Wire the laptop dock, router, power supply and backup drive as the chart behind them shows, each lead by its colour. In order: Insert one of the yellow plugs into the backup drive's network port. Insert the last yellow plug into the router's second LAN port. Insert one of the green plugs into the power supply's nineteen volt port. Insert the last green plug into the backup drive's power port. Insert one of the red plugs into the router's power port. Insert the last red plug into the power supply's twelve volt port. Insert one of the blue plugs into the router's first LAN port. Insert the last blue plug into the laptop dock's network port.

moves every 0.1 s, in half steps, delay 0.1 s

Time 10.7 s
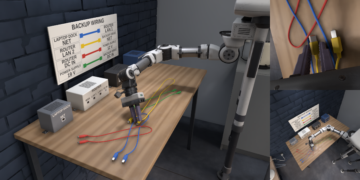C525 R501645470523582448421547540018e544588570

hold
R504502498
R504502498500500500496
hold
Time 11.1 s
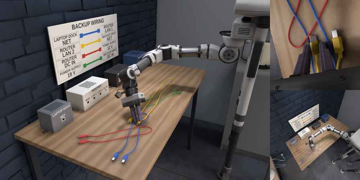C525 R501645470522583448421547540018e544588570

R502502498498500498496
hold
R500502500499502508500
R498502502501504524500
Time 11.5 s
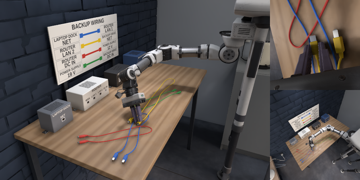C525 R501645469523582447421547540015e544589570

R496504502502506534500
R495504505501506538500
R497504504501504538500
R499504504500504536500
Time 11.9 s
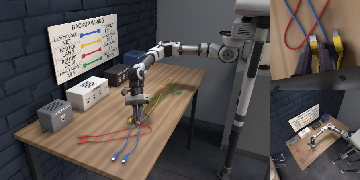C525 R501646470501585448414528544015e546583576

R500504502500502534500
R502504500500500532500
R504504500501500522500
R502502500499500510500
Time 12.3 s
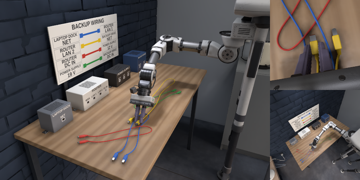C525 R500646470476582448411502545015e548575581

hold
hold
R500502500500500500493
R500502500500500500493
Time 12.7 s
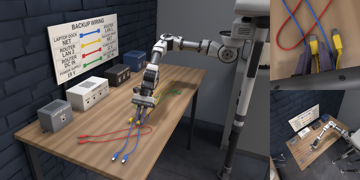C525 R500646470474581448411500545015e548575581

R500502500500500498493
hold
hold
R500502500502500500500
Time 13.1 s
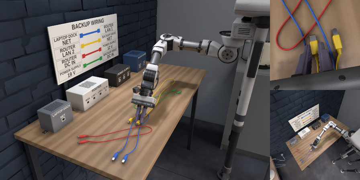C525 R500646470474581448411500545014e548575581

hold
hold
R502484502500502500500
R503466510500504500500
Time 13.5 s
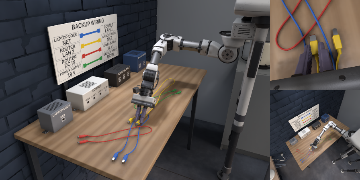C525 R501646470474582449411500546014e548575581

R509452541500512500500
R515450575500520500500
R520458596500524500500e554452578
R521470602500524498500e560460577
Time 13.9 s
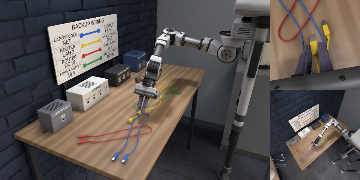C525 R503636481468581452417500555014e553568589

R521478604500524498500e566468576
R521482606500524500500
R521484606500524500500
R521486606500524498500
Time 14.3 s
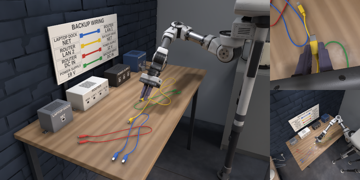C525 R508631504459581458428500570014e567561605

R521490606502524498500
R520490608502524500500
R520490608500524500500e592480547
R520492608500524500500
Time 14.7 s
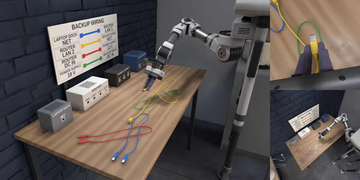C525 R513628528453581467442500582014e586557619

R519494606500524500500
R520496608500524500500
R520496608500524500500
R520496608502524500500e588486513
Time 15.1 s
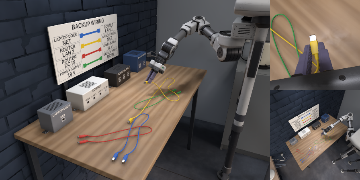C525 R517627552447581475458500591014e607555627

R518496609502526498500e584488510
R518498609500526498500e581492506
R518498611500524500500e579494502
R518500611500524500500e572496499
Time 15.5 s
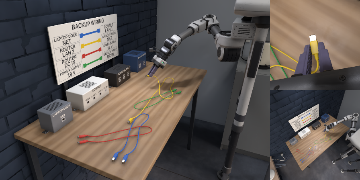C525 R522626576444582486476500597014e626553629

R516500611500526500500
R516500611500526500500
R516502611502524500500
R516504609502524500500
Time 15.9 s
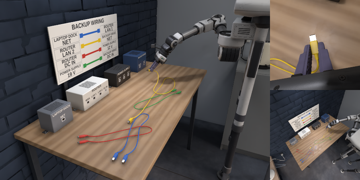C525 R526626600442582496494501600014e641553629

R514504611500526500500
R514506611500526500500
R514508611502524500500
R512508611502524500500e514504498
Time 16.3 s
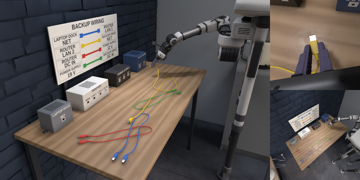C525 R529628624443582507513501599014e649555628

R510510612500526500500
R508512610500526502500
R506518610502524500500
R501522607502524500500
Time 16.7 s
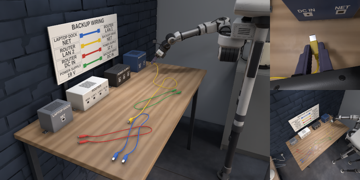C525 R532631651446582519533500594014e650559629

R495524587502522500500
R490526566502516500500
R487524540500512500500
R489520522500508500500
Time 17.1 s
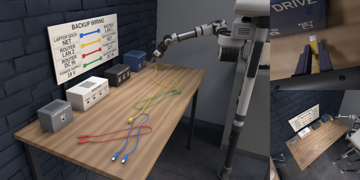C525 R531636666449582526545500590014e646563630

R493510509
hold
hold
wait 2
R488500487
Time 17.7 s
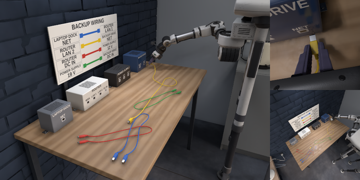C525 R530638668449582527547500588014e643564631

R475500477
R476500485
R486500500
R491500505
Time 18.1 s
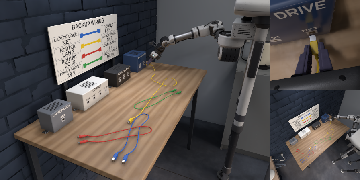C525 R525638665449582527547500588014e639564632

R492500503
R492500503
R493498505
R494498503500500502500
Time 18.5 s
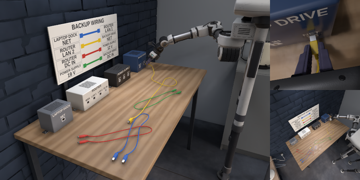C525 R524638665450582527547500588014e638565632

hold
hold
R489500505
R483500508
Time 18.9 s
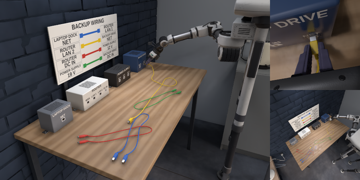C525 R524638666449582527547500588014e638565632

R481502510
R477502511
R475504513
R477506511
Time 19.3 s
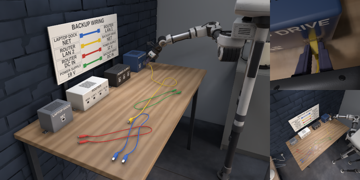C525 R522638667450583526547500588014e636566632

R477504511
R477504513
hold
R479502511
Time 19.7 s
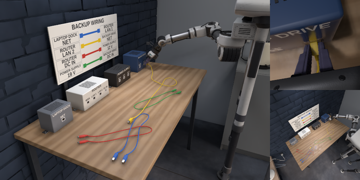C525 R521638667451583526547500588014e634566632

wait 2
R487500506
R492498503
R498496500
R502496498
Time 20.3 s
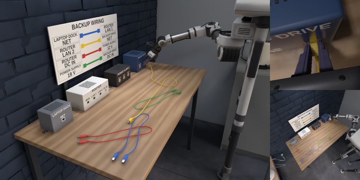C525 R521638667450583526547500588014e635566632

hold
hold
R502496498500500502512
hold
hold
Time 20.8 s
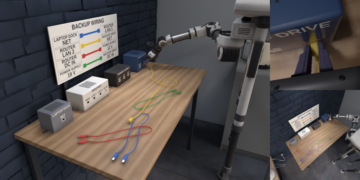C525 R521638667449582527547500588014e636566632

hold
hold
hold
hold
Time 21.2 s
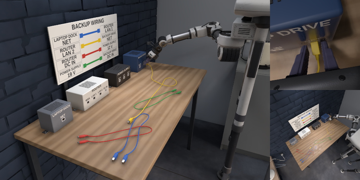C525 R522638667449582527547500588026e636566632

hold
R513478492500498500500
R523460477500496500500
R521456443500488500500
R509466408500478500500
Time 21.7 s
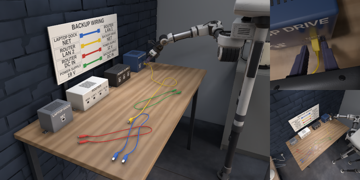C525 R524633665448581526546500589026e640563631

R499478391500474500500e515470490
R492486386500472500500
R490490384500472498500
R488492385500474498500
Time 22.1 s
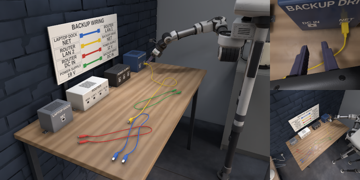C525 R524628643444581517529500596026e644556629

R486494385498474500500
R484496385498472500500
R484498387498472500500
R484498387500472500500
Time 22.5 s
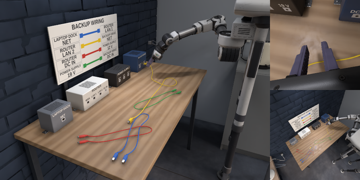C525 R521626618442581506509500600026e640555629

R484500385500472500500
R484500385498474500500e450494500
R482500385498474500500
R482502387500474500503
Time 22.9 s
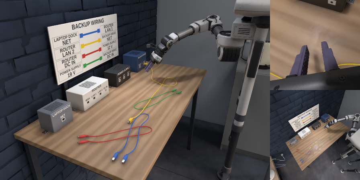C525 R517626590442581492487500599026e628554630

R482502387500472500500
R482502387498472500500
R482504387498474500500
R480504388500474500500e417506484
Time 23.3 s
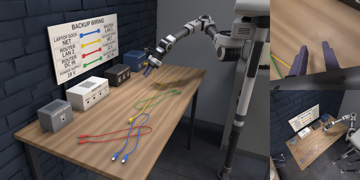C525 R513626568445581482469500595029e616555629

R480504388500474502500e414502476
R480504388500474502500
R480506390500472500500
R478508390498472500500
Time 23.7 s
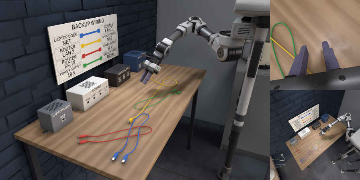C525 R508627540450581470449500586029e592557622

R478508390498474500500
R478508390500474500500
R478510390500474502500e418512442
R478512390498474502500
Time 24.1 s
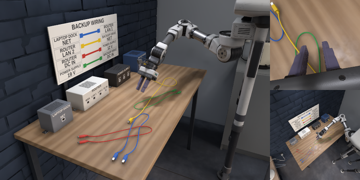C525 R503629519456581461434500575029e578560614

R477512392498474500500
R477516396500474500500
R479518410500478500500
R483520428500484502500
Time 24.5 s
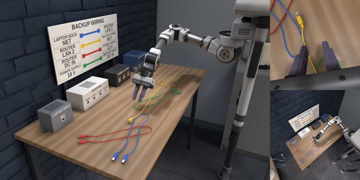C525 R498632496465581453420500560029e561565600

R486518449498488502500
R490516467498490500500
R494510487
hold
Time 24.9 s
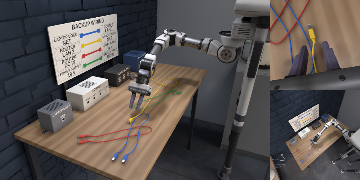C525 R495637483470581449414501551029e553571590

hold
hold
R500500500
R499500494504500503495
R498500484513498508500
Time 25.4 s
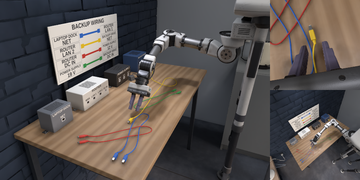C525 R494637483470581449414500551029e554571591

R497504476520498514491
R495508472522498517500
R495510472524496517500
R495514474524496517500
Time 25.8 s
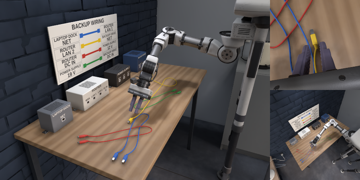C525 R494638479463583459414486549020e550565582

R497518478522498517500
R498520486522498515500
R499522494515498510497
R500522498507500505497
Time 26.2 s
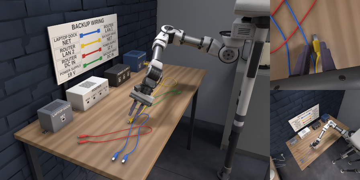C525 R493642474453584474416466542020e546562569

R496518502502500502497e497502490
R493510505502500502500
R489508505506502503500
R487510508509504505500
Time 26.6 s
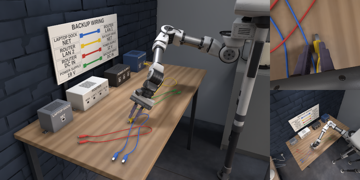C525 R492644474451584476417463542017e545561568

R489512505511502507500
R491512505511502509500
R491510505509502507497
hold
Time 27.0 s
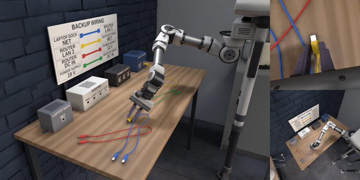C525 R490644475445582484421454540017e544560563

R493512505495500495500
R493512507484498484500
R491512507475496477500
R491512507471494477500
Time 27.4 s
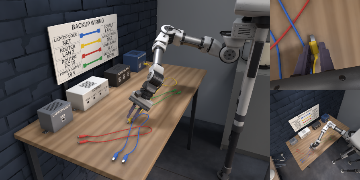C525 R490644475449583479418460541017e545561566

R491512507471496477500
R491512507471498477500
R491510505471498479500
R493510505473498481500
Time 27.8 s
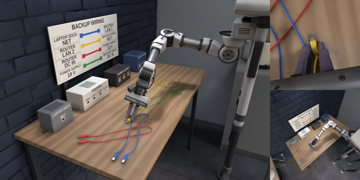C525 R489645476465584459412485545015e547569577

R493508505480500486485
hold
hold
R496506502
